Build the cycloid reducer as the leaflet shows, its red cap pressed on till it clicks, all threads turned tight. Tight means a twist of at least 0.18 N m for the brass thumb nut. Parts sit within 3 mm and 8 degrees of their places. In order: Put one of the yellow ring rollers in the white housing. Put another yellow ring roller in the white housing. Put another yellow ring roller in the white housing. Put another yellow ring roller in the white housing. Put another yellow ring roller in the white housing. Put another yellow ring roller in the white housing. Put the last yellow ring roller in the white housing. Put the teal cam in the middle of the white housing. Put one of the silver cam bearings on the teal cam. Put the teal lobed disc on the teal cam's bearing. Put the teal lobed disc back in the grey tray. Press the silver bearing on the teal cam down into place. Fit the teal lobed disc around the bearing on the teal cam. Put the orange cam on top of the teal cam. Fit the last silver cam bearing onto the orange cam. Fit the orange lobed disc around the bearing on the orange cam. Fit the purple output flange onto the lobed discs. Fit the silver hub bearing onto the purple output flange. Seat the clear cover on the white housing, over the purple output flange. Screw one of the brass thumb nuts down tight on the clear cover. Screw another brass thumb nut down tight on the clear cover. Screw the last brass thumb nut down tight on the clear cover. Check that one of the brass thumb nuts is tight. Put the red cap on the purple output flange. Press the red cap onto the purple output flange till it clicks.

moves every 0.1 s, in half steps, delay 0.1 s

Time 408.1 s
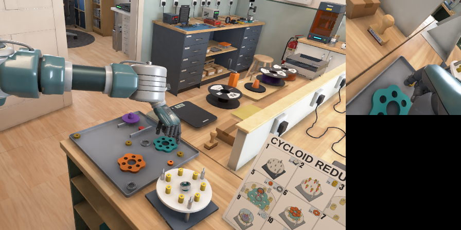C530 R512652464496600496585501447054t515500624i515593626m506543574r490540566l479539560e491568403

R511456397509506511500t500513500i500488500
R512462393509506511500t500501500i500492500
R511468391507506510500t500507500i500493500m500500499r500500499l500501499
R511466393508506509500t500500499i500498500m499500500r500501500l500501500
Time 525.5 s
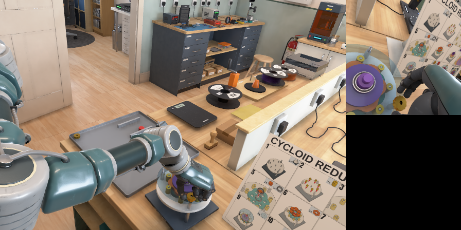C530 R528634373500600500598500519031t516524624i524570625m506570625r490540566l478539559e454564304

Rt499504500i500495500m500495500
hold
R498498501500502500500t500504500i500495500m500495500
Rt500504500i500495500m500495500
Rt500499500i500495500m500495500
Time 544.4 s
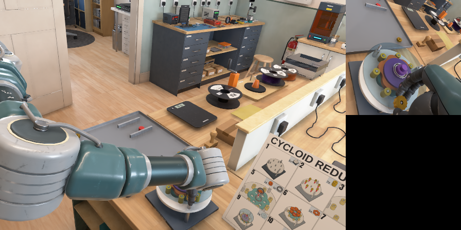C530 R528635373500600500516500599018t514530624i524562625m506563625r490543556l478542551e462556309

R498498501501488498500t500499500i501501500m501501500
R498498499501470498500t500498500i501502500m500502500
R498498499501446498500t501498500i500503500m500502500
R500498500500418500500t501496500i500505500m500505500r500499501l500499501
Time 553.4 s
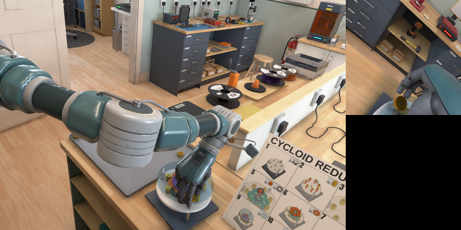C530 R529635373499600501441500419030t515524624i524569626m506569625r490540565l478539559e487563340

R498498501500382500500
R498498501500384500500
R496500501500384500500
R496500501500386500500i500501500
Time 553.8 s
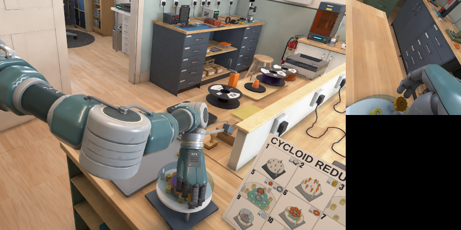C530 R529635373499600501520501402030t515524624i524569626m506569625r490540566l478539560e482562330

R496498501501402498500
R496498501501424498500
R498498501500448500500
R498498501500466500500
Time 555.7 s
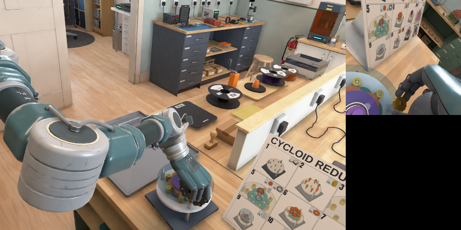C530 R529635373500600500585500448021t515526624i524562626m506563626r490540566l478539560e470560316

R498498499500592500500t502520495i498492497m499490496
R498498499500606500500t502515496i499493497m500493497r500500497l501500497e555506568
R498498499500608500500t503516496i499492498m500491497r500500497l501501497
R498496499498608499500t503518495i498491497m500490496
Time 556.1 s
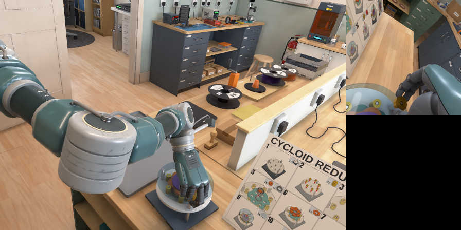C530 R529635373500600501541501409018t514529624i524561625m506563625r490540563l479539557e479562327

R498496499500608500500t504520493i498490496m499489495r500500497l500500498e534504556
R498498499500608500500r500501497l500500498
R498496499500606500500l500500498
R498496499500594500500r500501498l500501498
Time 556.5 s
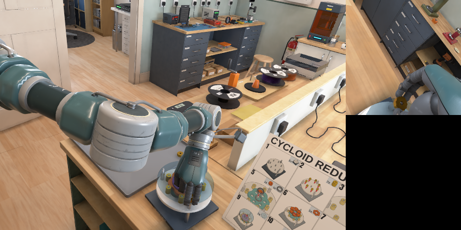C530 R529635373500600500466500406017t514530624i524561625m505563625r490540559l479540554e486562338

R498496499501574498500
R498496499501542498500i498490497r500501498l500501499
R498496499500516500500
hold
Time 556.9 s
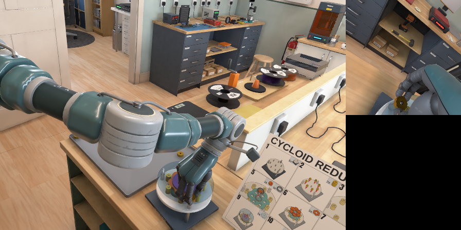C530 R529635373500600500423500436017t514530623i524561625m505563625r490541557l479541552e488564341

Rt505519494m500488495r499501499l500501499
R498496499501502498500t505521493i498489496m500487495
R498496499501518498500t505523492i498488495m500486494
R498496499501534498500r500501500
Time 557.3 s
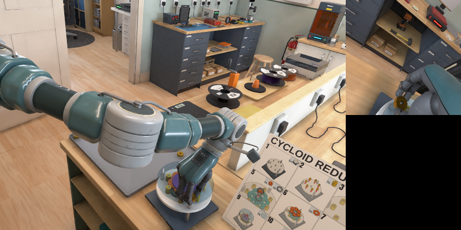C530 R529635373499600500423499437017t514530623i524561625m505563625r490542556l478541551e488564341

R498496499500542500500
R498496499500542500500
R498496501501528498500
R498496501501512498500t508523492i497489496
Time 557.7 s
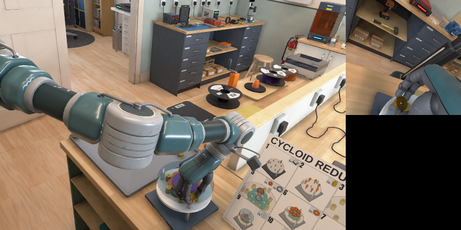C530 R529635373499600500409499459017t512530623i525560625m506563625r490543556l478542551e488565341

hold
hold
R498496501500518500500t509534485i497483493m499480490
R498496499501536498500t510536483i497481492m499479489
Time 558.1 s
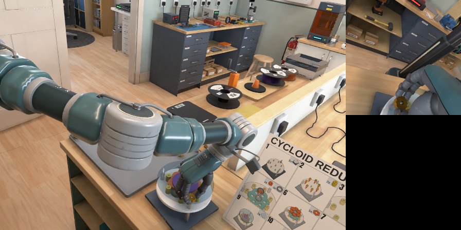C530 R528635373500600500407500464017t513530623i524561625m506563625r490543556l478542551e487565341

R498496499502544499500t510538482i496480492m500477489
R498496499502542499500i495480492
R496496499500528500500i494478491m504482491
Ri495476490
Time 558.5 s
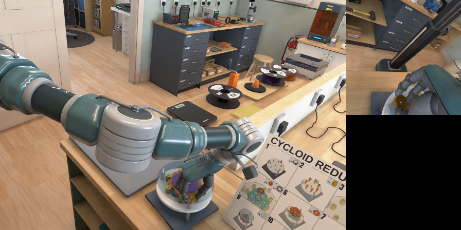C530 R529635373500600501401500489013t513532623i525562625m500559624r490543556l478542551e487565339

Rm504482490
Ri492476489
R498498491500504500500
R499498489500518500500
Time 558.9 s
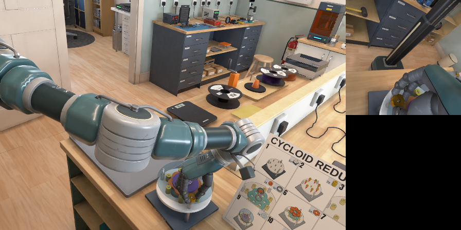C530 R528635374499600501400499494014t517532624i531560625m509560625r490543556l478542551e487565339

R501498490499532498500
R500498492499542498500
R500498492498542499500
R500498492500528500500
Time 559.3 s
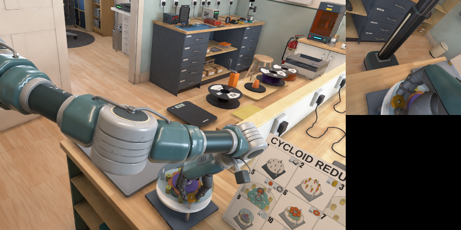C530 R528635374500600501401500514016t513531624i523563626m509561625r490543556l478542551e485565337

Rt512537481
hold
Rt515537481m495479489
Rt512529488i497480492m496483492
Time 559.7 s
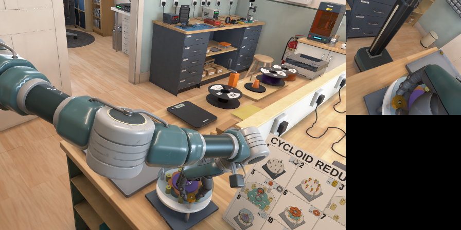C530 R528635374499600501403499525016t511532623i523563626m510562625r490543556l478542551e485565335

Rt504510497i499493498m498494498
Rt499500500i499500500m499500500
Rt500499500i500501500m501501500
Rt500498500i499502500m501501500
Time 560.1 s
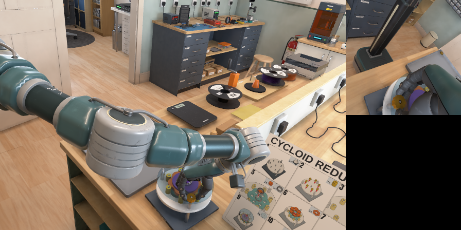C530 R529635373499600501403499525019t510530624i524565626m509564626r490543556l478542551e485565335

R497498495t501498499i499502499m500501499
Rt501494500i499504499m500504499r500499501l500499501
Rt503491501i500508499m499508499r500500503
Rt503493501m499508499r500498506l500499504
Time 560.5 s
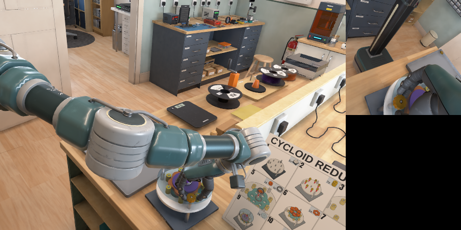C530 R529634373500600501403499526027t511526623i523569625m509569625r490543556l478541551e484565335

Rt503496501i501503500m498505500r500499504l501497505
Ri500499500m498500500r500498506l501499506
Rr500499505
Ri500499500r500499503l500501503
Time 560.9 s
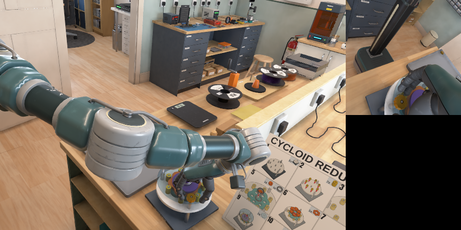C530 R529634372500600501403500526038t514521624i524573625m507574625r490541563l479539557e484565334

R496496501r500500502l500500502
R496492501t501501500
R497474503500496500500
R497456510500486500500
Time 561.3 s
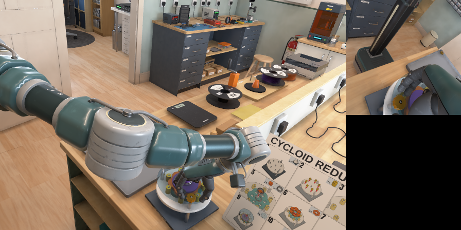C530 R529634373500600501403500525037t515521625i524573625m507573625r490540566l478539559e484564334

R495452532500458500500e518486530
R495462553498432499500
R495480567498414499500
R494500569498408499500
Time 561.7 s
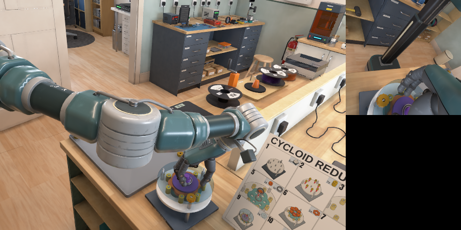C530 R529625380500600501400500491037t515521625i524573625m507573625r490540566l478539559e487562340

R494510569500406500500
R494512569500406500500e523488569
R494512569500406500500
R494510569498406499500
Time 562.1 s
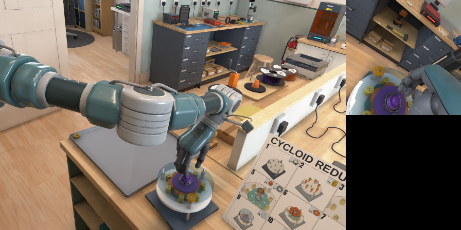C530 R528628395500600501428500431037t515521625i524573625m507573625r490540566l478539559e492562353

R495510567498406499500
R495512567500406500500
R494512569500406500500
R494512569500406500500
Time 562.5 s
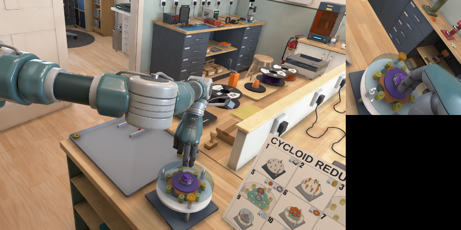C530 R527630409500600500487500401036t515521625i524573625m507573625r490540566l478539559e495560363

R494510569500408500500
R494510569500408500500
R494512569501406498500
R494512569502406499500
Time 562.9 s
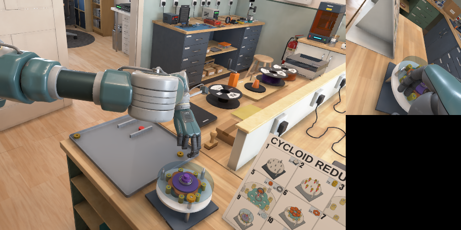C530 R527633423500600499552500414036t515521625i524573625m507573625r490540566l478539559e495559368

R494512569502406501500
R495512567500406500500
R495512567500406500500
R495518565500410500500
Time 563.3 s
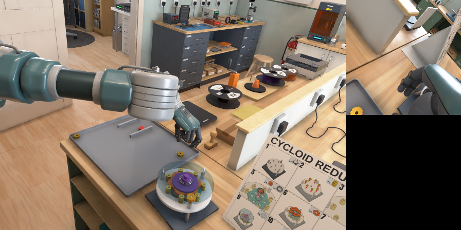C530 R526636438500600500594500466036t515521625i524573625m507573625r490540566l478539559e495559368

R496542557502422501500
R496568543502440501500
R497576524502464501500e503494532
R499566510502486499500e503490534
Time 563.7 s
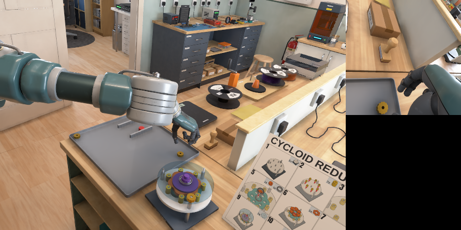C530 R526646449500600500599500516036t515521625i524573625m507573625r490540566l478539559e495562368

R499536502502498499500
hold
hold
hold
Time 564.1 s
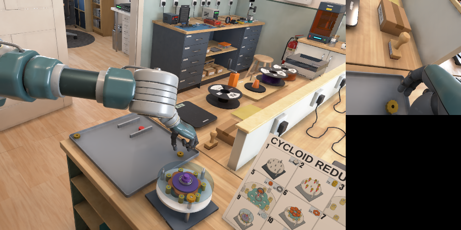C530 R526653449500600500598500520036t515521625i524573625m507573625r490540566l478539559e495561373

hold
hold
R496516501
R496532501
R496538501
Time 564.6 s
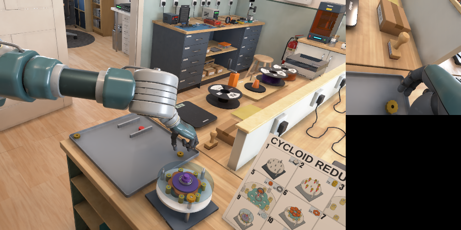C530 R526654449500600501598500519036t515521625i524573625m507573625r490540566l478539559e495561373

R496528501
R496516499
R496504499500500500500
hold
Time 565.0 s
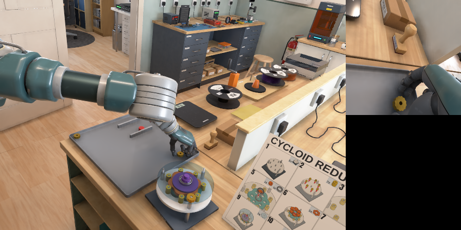C530 R525660449500600501598500519036t515521625i524573625m507573625r490540566l478539559e495565375

hold
Rt500503500i500498500m499498500
Rt500505500i500495500m499496500
Rt500505500
Rt500505500i500495500m500496500
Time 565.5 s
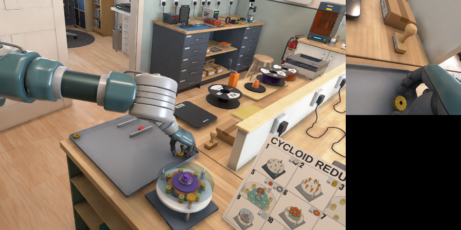C530 R525660449500600501598500519030t515525625i524569625m506570625r490540566l478539559e495565375

Rt500505500i500495500m500496500
Rt500505500i500495500m500496501
Rt500505500i500495500m500496501
Rt500500499i500500499m500495500
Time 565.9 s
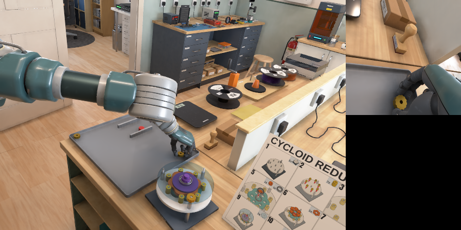C530 R525660449500600501598500519021t515529625i524565626m506566625r490540566l478539559e495565375

Ri500501500m500494500
Rt500506499i499497500m500498499
Rt501515497i499493499m500496498r500500498l501500498
Rt501517496i499492498r500500497
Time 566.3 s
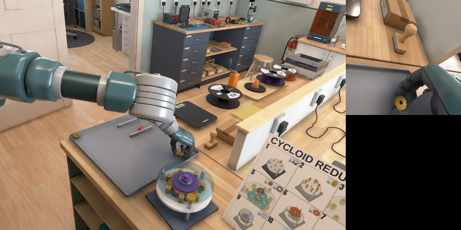C530 R525660449500600501598500519020t515529625i524564626m506563626r490540566l478539559e495565375

R498494499t501516495i499492497m500494497l501500497
R500474494t502516495i499491497m500493497r500500497
R503450482500498500500r500500497l501500498
R512434453500496500500r500500497l500500498
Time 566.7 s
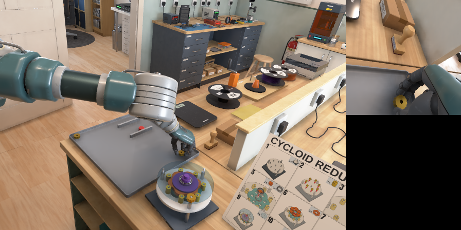C530 R526657449500600501598500519018t515531624i524563625m506564625r490540562l479539556e495564374

R517430428500492500500r500500497l500500498
R522434411500488500500
R526438405500488500500r500501497l500501498e468490380
R528440404500488500500
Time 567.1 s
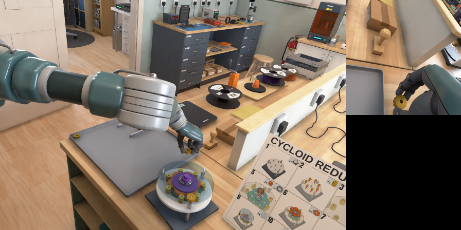C530 R530643434500600501597500526018t515531624i524563625m506564625r490540559l479539554e493557356

R531440403500488500500
R528440404500488500500t502517495m500492497r499501498l500501498
R527448406500488500500t502519494i498490497m500491496
R522472423500490500500t503520494i498489497r500501499
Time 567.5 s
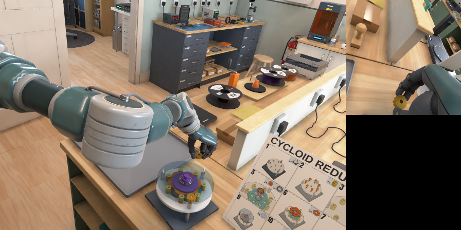C530 R537631413500600501594499534018t515531624i525563625m507563625r490541557l478541552e484557333

R514498444500492500500r500502499
R506506471t503521493m499490496
Rt502518494i498490497m499492497l500501500
hold
